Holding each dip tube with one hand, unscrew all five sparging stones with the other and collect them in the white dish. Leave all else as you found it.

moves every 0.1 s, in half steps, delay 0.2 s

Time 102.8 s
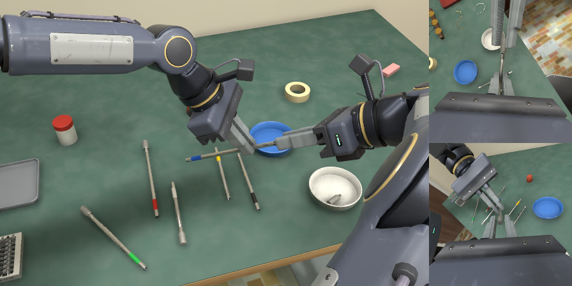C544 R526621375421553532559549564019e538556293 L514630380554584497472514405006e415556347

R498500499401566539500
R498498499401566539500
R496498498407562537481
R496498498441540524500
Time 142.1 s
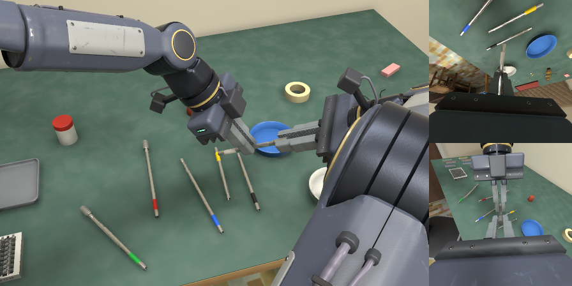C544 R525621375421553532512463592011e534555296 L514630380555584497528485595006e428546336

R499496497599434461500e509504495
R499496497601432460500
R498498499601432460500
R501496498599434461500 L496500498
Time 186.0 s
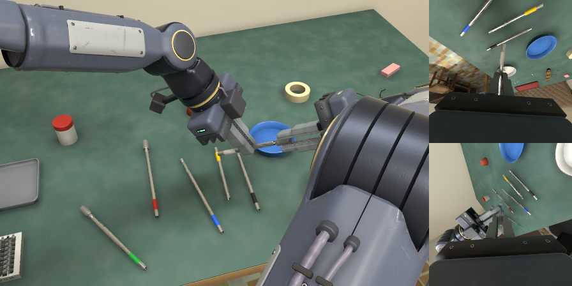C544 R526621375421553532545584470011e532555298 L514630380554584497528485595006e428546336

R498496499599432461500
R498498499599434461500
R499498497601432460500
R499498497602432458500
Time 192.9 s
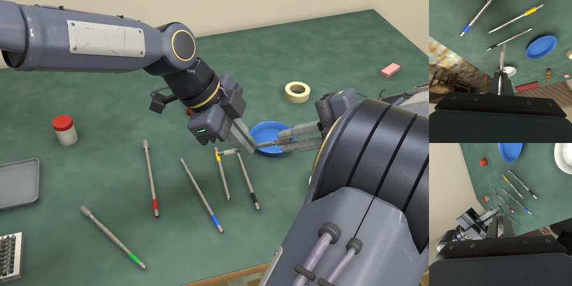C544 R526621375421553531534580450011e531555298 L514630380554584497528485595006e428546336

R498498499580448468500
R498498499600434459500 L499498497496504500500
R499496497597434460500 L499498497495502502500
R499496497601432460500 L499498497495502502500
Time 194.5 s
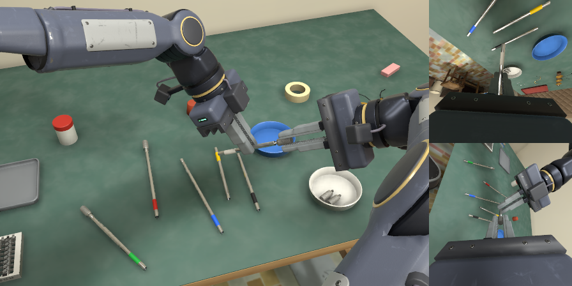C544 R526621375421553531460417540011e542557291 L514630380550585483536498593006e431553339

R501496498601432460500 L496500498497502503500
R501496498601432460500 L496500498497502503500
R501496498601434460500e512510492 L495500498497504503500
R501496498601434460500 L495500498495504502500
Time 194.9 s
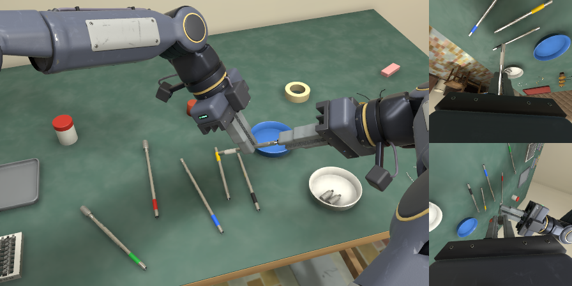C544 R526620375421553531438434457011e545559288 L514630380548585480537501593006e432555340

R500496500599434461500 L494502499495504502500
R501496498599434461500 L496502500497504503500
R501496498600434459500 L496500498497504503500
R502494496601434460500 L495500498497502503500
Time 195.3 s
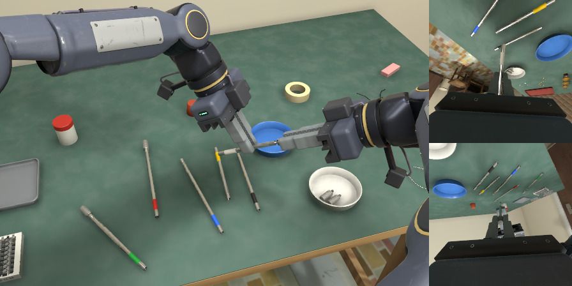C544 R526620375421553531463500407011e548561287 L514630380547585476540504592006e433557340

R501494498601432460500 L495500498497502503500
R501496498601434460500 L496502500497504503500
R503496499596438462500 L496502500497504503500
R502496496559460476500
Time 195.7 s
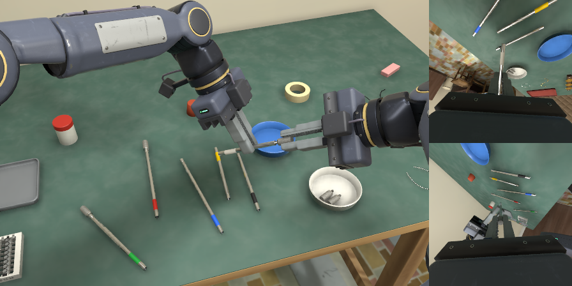C544 R526620375422553532516567428011e552564284 L514630379545585472542508591006e434560341

R501496498524484491500
R496498498
hold
hold
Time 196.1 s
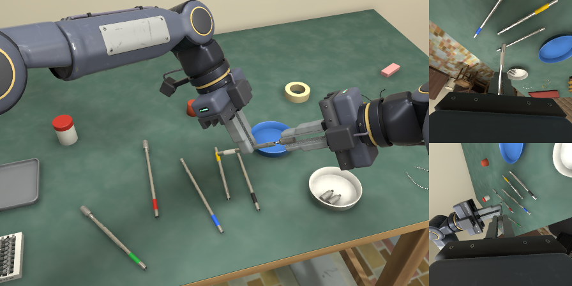C544 R527620375422553532535581452011e553566283 L514630380544585471542509590006e434561341

hold
hold
R495498498
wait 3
R514490493492506499500 L489502495504504502500
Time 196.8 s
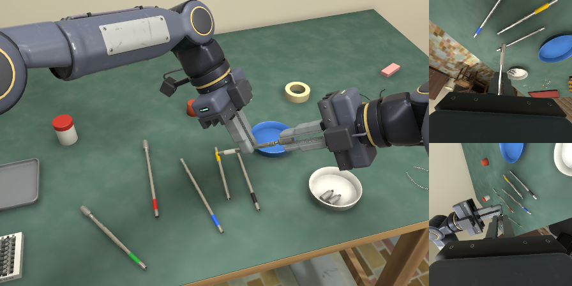C544 R527620374421553532535581452011e553566283 L514630380544585471542509590006e434561341

R529482489478518499500 L479506493510510502500
R540482489455542497500 L460514486519524506500
R541492492434566496500 L439524479528536511500
R540508503426584495500 L419534475535548514500
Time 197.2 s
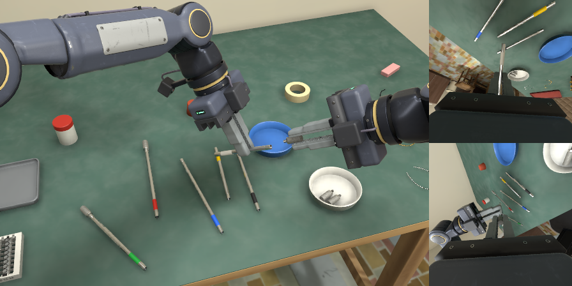C544 R532618373426559534527571435011e552561281 L510632378540588474549503587006e433557340

R537522510429590496500 L409540472538556517500
R531530518435598499500 L406544471537562521500
R528534521444602499500 L408550471533564524500e489466480
R521536521452606498500 L422562478530564527500e508488488
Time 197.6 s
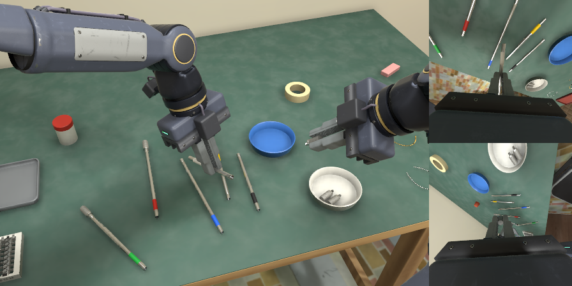C544 R540622375451578538475529408011e544550282 L493640373522597486579491561006e428546335

R521536521459610499500 L439576484527560528500e527508493
R520536520467614500500 L465576491517542521500
R520538520473614501500e414490553 L485566495508520510500
R519536517485614500500e406496556 L496544498503506503500
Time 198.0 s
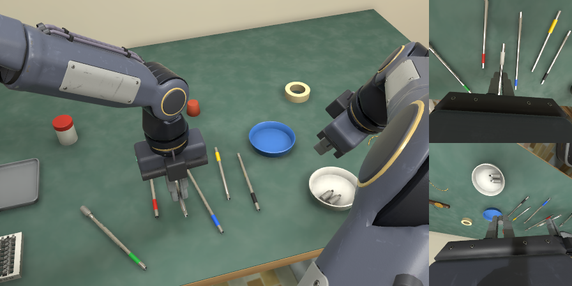C544 R545629379481590539415505447011e531544290 L480655370502600499597499524006e431546334

R517536516492618499500 L499528497
R517536512502618496500 L498510499
R516536509509614495500
R511534505513602495500
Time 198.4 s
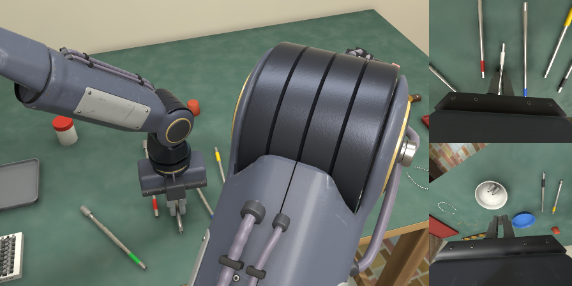C544 R550637383513593535404503526011e511544301 L480662370500600500598500521006e434549335

R508528501516584494500
R504526500513556495500
R501526498508528497500 L499498497500500500517
hold
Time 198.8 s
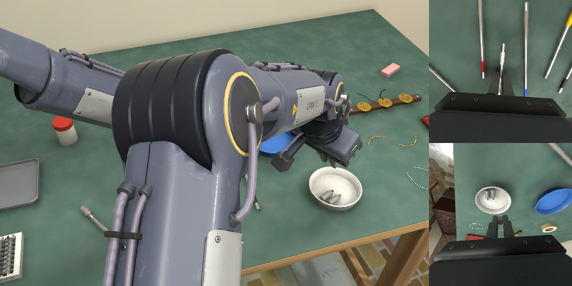C544 R552643384536589529435501576011e493552310 L480662370500600500598500521006e434549335

R499508497
R499498497
hold
R499498497
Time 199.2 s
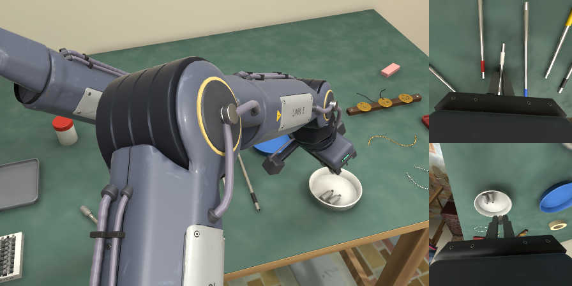C544 R552646384537588529438500579011e491554311 L480662370500600500598500521022e434549335

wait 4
R501498498
hold
hold
hold
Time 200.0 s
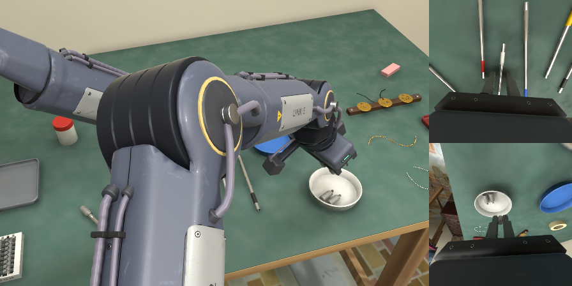C544 R552646384537588529438500579011e492554311 L480661370500600500598500521023e434549335

R499518497 L498480499
R501538498 L497460503
R501546498 L488438521
R498536499 L473436540500498500500
R498526499 L458452564
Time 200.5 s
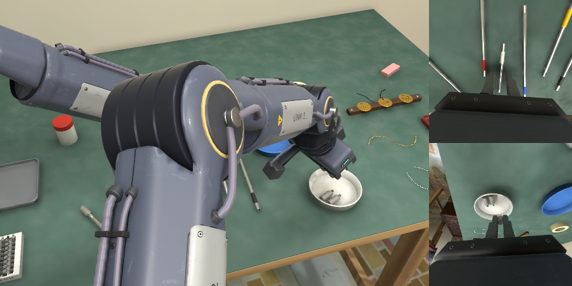C544 R552651384537588528438501579011e492557313 L479656370500600500598500521023e431546334

R498516499500500500510 L447476579500498500500
R500506500 L443494586
L447498584500498500500
L456500568
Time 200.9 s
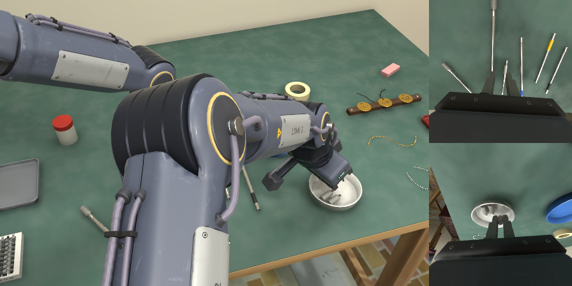C544 R552656384537588529438501579013e493560314 L471648384500600500597500523023e424547338

L471500544
L484498521
hold
hold
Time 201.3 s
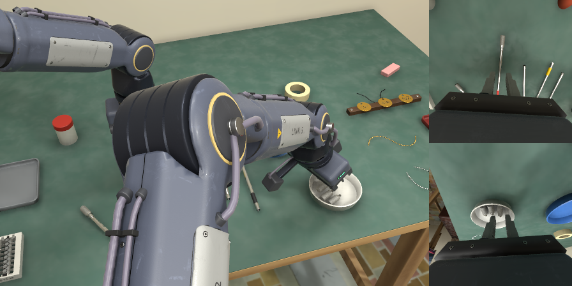C544 R552656384537588529438501579021e493560314 L463649397500600500597500523023e421551343

hold
hold
R499486497 L501522498
R499472497 L503544499
R501456498 L501556498
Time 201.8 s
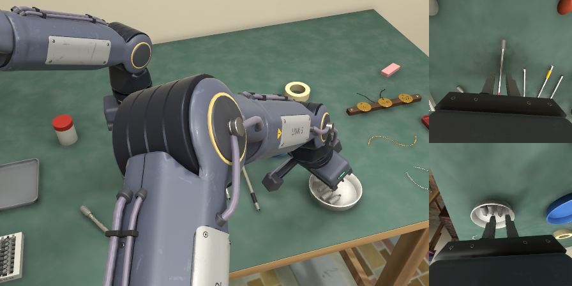C544 R552656384537588529438501579021e493560314 L463649398500600500597500523023e421552343

R501450498 L500550500
R499456497 L500538500
R499470497 L501522498
R499484497
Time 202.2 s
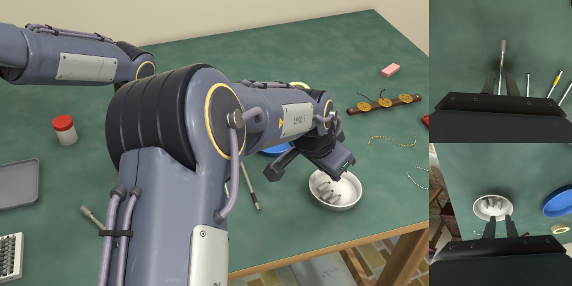C544 R552648384537588529438500579021e492554311 L463659398500600500597500523023e423558345

L499500497
hold
L499498497500500500476
hold
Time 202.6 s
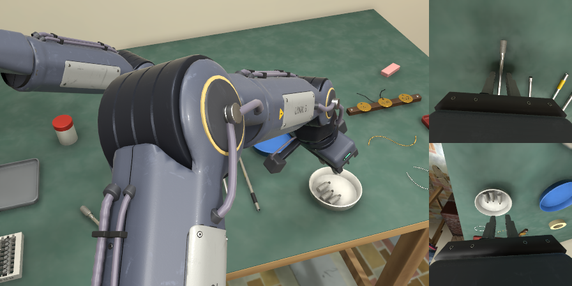C544 R552645384537588529438501579021e492553311 L463662398500600500597500523023e423559346

hold
hold
hold
hold
hold
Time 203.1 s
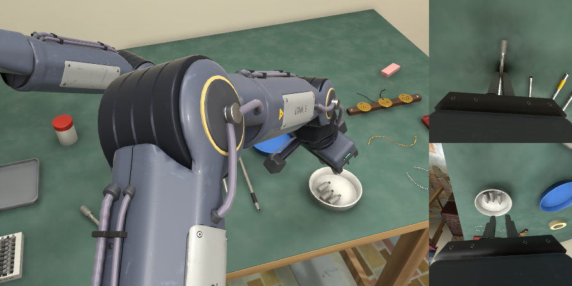C544 R552645384537588529438501579021e492553311 L463662398500600500597500523006e423559346

hold
R497484492507512510503 L500476500
R493470486513526524500 L501452498501504498500
R491460481522548543500 L511430496501526494500
R489462480527566561500e547466473 L520428489501548487500
R487460481524580572500 L534434487504566482500
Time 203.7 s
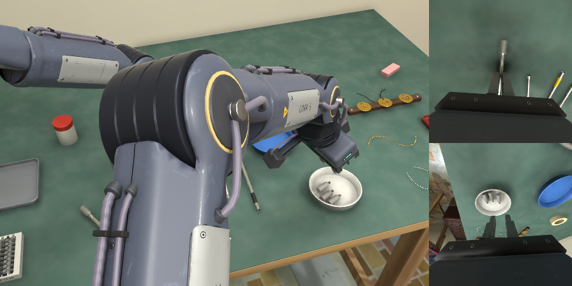C544 R551641382531590530449489585023e496548307 L463656398501600500598499521006e421554344

R484460482517582574500 L548450482505572480500
R484458482510582575500 L558464478507574479500
R487458481503580576500 L564472476512574479500
R485458480496578577500 L566476475514574480500
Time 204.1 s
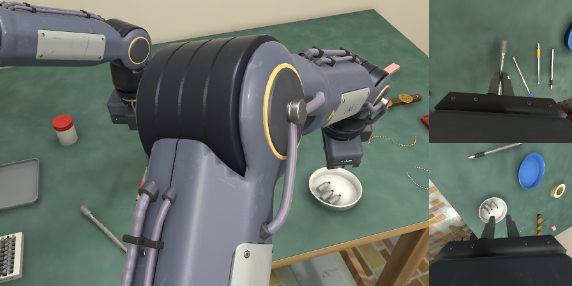C544 R548633379503594535514465593024e505542302 L472644395513599499596487474006e415550344

R485458480489578578500 L569478474516574479500
R485458480480576579500 L567478473519572478500
R485456480471574579500 L567478473523572478500
R480454480463572578500 L567476473525572478500e494520513
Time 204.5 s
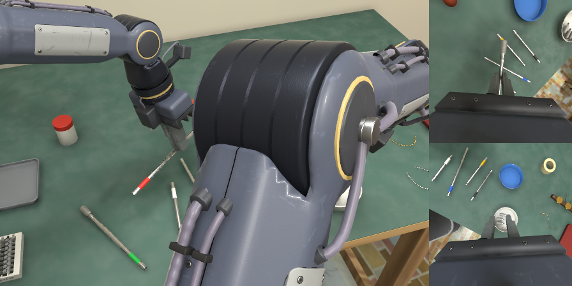C544 R546625375473588538574493567024e515542298 L485639390527596499567480428006e413551345

R476458480457568575500 L566478475527570479500e495524515
R467468485451564574500 L565476477530568478500
R458478492446560576500 L566476475531568479500
R457492498444552571500 L556480477529560480500
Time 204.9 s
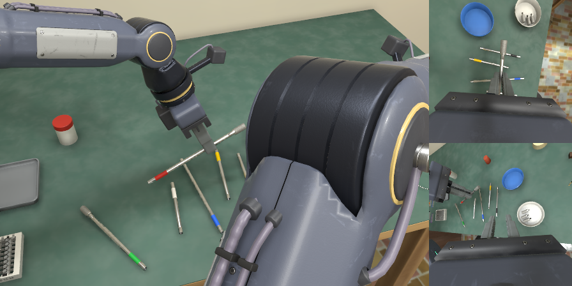C544 R542616372446576537584551518024e522545298 L499635385541591498520489403006e413554347

R461502504446542561500 L548484480525550483500
R472508505456530548500 L535486485522536486500
R479506504466520535500 L527488488516526490500
R489502500481510518500e504524511 L512494492509514495500
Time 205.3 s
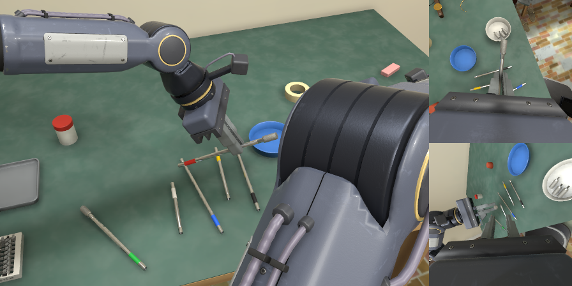C544 R534615372426558533549581467024e526553300 L511631381551586497480509402006e413558349

R494498499493504506500e497512507
hold
hold
hold
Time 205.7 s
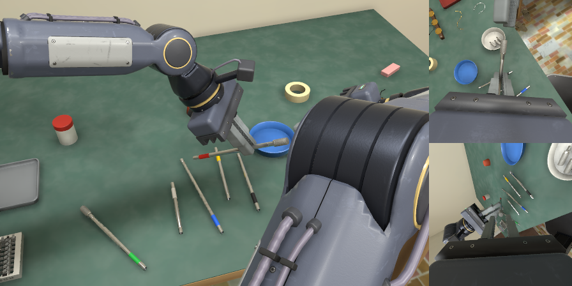C544 R532616372421553532536581455024e527556301 L514630380554584497471515405006e414559349

L499498497
R488506503498502499500
R470520508495504502500
R459526512492506503500
R466522511492504503500
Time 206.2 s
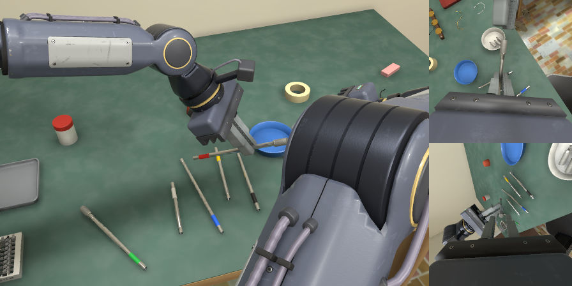C544 R529618373422553532536581453024e525556302 L514630380554584497472515405006e414559349

R477512507
R490504502499502502500 L498498499
R496500498500502500500
hold
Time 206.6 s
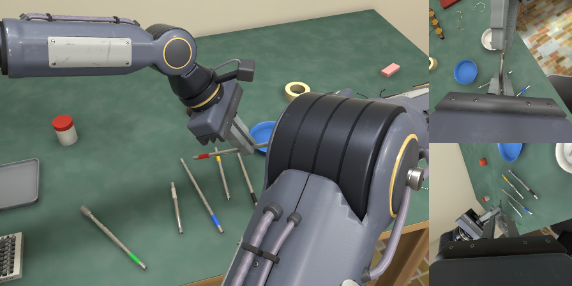C544 R525621375421553532533580449024e523556304 L514630380554584497472515405006e414559349

R499498497500500500476
R499498497500500500500
hold
hold
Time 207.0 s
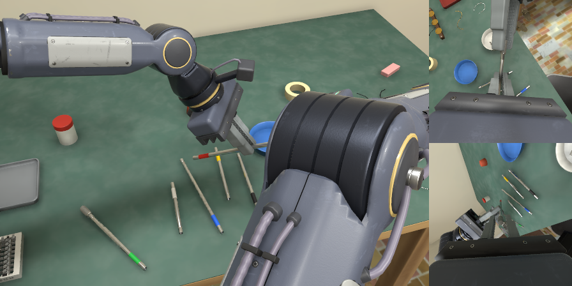C544 R525621375421553532533580449017e523556304 L514630380554584497472515405006e414559349

hold
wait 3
R498498499540474485500
R499498497578446467500
R499498497600434459500e508502497
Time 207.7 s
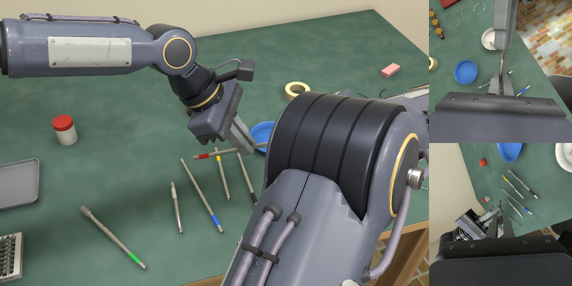C544 R525621375421553532534580451011e524556303 L514630380554584497472515405006e414559349

R499496497599434461500
R498498499600432459500
R498498499599434461500
R499498497601432460500e512504497
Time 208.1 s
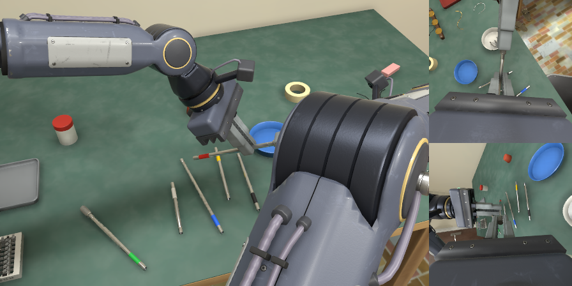C544 R525621375421553532561573530011e525555302 L514630380554584497472515405006e414559349

R499498497599434461500
R499498497601432460500
R499498497601432460500
R501496498600432459500e511504496
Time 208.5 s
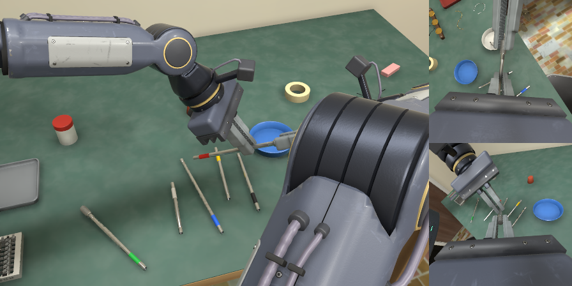C544 R525621375421553532544512589011e528555300 L514630380554584497472515405006e414559349

R501496498600434459500
R499498497601432460500
R499498497601432460500
R501498498600434459500e511504496
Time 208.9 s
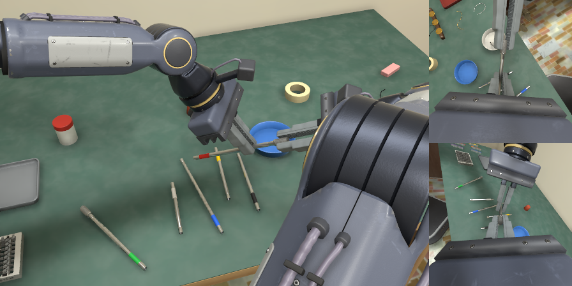C544 R525621375421553532492441580011e530555299 L514630380554584497472515405006e414559349

R501496498599434461500
R500496500601432460500
R500496500600434459500
R501496498600434459500
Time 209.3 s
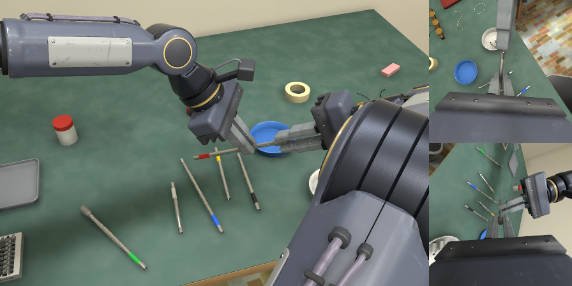C544 R525621375421553531444417499011e533555297 L514630380554584497472515405006e414559349

R499496497599434461500
R501496498599434461500e511506494
R501496498601432460500
R501496498601434460500
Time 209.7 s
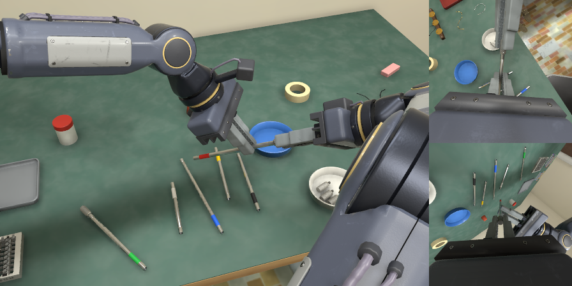C544 R525621375421553531442454433011e536555295 L514630380554584497472515405006e414559349

R501496498601434460500
R501496498601434460500
R501496498596436462500
R499496497572452471500e510508498
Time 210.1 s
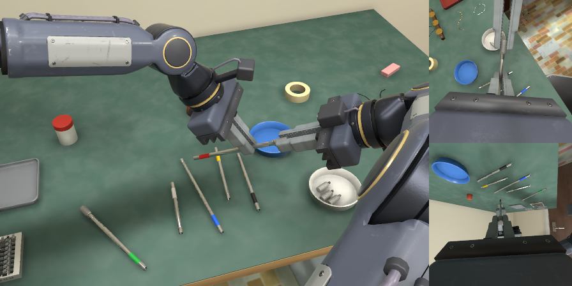C544 R525621375422553532487536408011e540556292 L514630380554584497472515405006e414559349

R499496497545470483500
R499496497532478488500 L496500498500500500500
R499498497529480489500
R499498497529482489500e534522483
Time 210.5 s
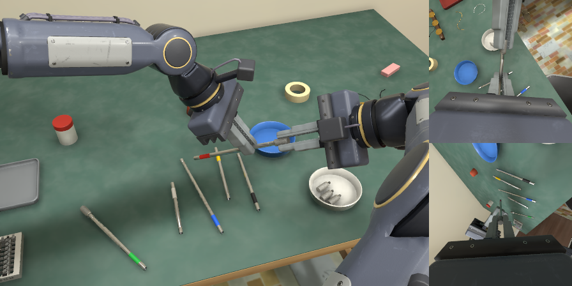C544 R525621375421553532516567428011e541557291 L514630380554584497472515405006e413559349

R499498497529482489500e560542465
R501496498526484490500e563554463 L498498499
R501496498518490495500
R501496498
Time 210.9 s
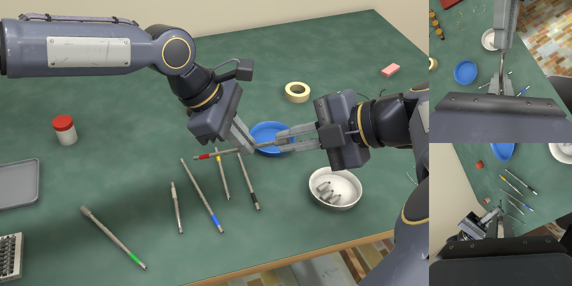C544 R525621375422554532531578446011e550563285 L514630380555584497472515405006e413559349

hold
hold
R501498498500500500510
R501498498500500500508
hold
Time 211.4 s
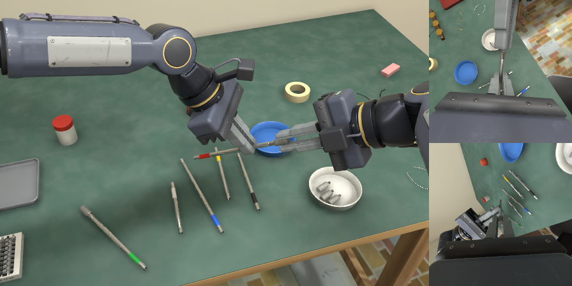C544 R525621375421553532534580451011e552565284 L514630380554584497472515405006e413559349

R499496497
R496498498489506504500
R496498498457530518500
R496500498422554531500
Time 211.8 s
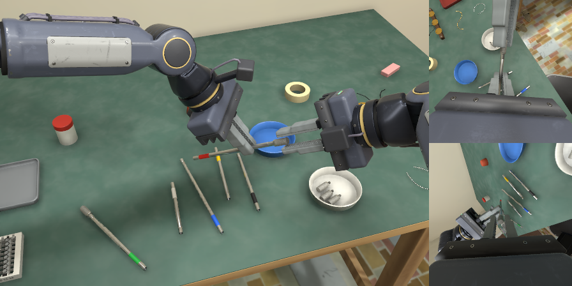C544 R526621375421553532533579449019e552564284 L514630380554584497472515405006e413559349

R496498498403566540500
R496498498401566539500
R496498498400566541500
R496498498403566540500
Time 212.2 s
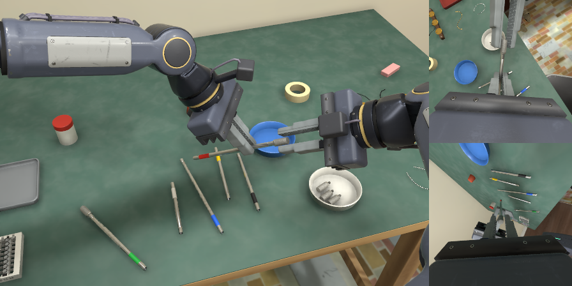C544 R526621375422553532485535407019e549562286 L514630380554584497472515405006e413559349

R498500499400566541500
R496498498400566541500
R496498498401566539500
R496498498399566538500
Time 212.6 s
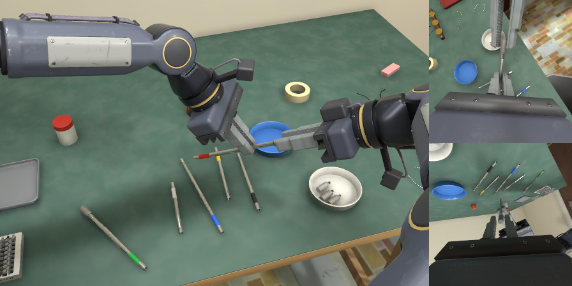C544 R525621375421553532444461426019e546559288 L514630380554584497472515405006e413559349

R498498499399568540500
R498500499400568541500
R497498497400568541500
R496498498400566541500
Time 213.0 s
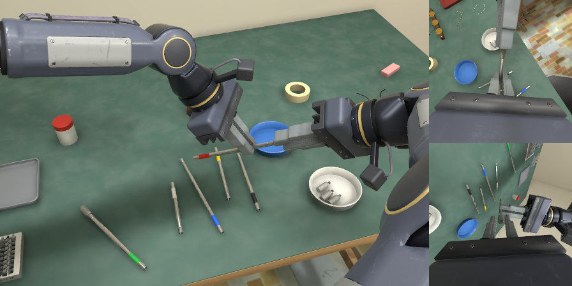C544 R525621375422553532444417501019e542557291 L514630380554584497472515405006e413559349

R496498498401566539500
R498500499401566539500
R499498497403566540500
R496498498403566540500
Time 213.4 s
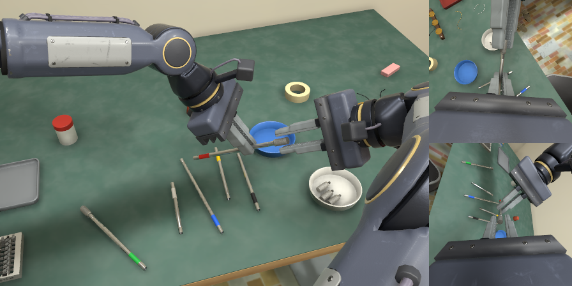C544 R525621375421553532494442581019e539556293 L514630380554584497472515405006e413559349

R496498498401568539500
R496500498399568540500
R498500499400568541500
R498500499401566539500e481504518
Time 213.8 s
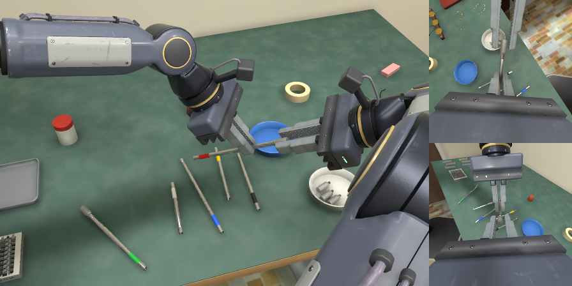C544 R525621375421553532539503592019e536555295 L514630380554584497472515405006e413559349

R498498499400568541500
R496498498401568539500
R497498497400568541500
R497498497400566541500
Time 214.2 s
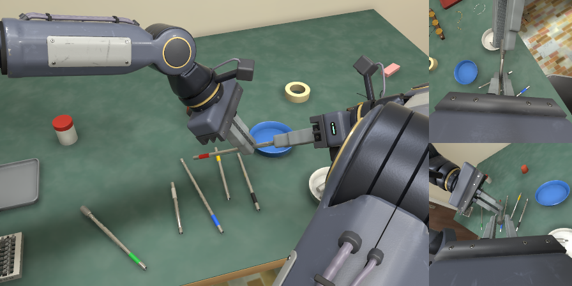C544 R525621375421553532562568539019e532555297 L514630380554584497472515405006e413559349

R498498499400566541500
R498498499409560536481
R498498499444538521500
R499500497479514508500
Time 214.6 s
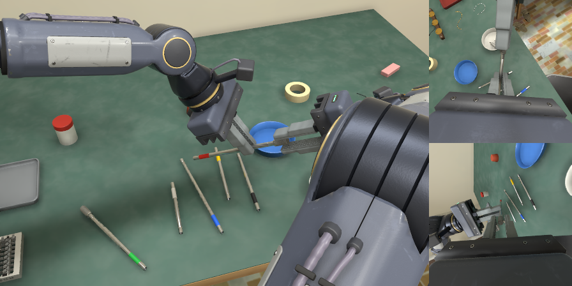C544 R525621375421553532539583459019e530555299 L514630380554584497472515405006e413559349

R499498497497502501500
hold
hold
hold
hold
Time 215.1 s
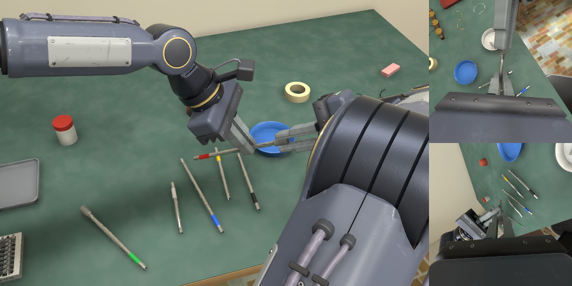C544 R525621375421553532533580449011e530555299 L514630380554584497472515405006e414559349

R498498499540474485500
R498498499578446467500e504506500
R499498497599434461500
R499498497600434459500
R499498497599434461500
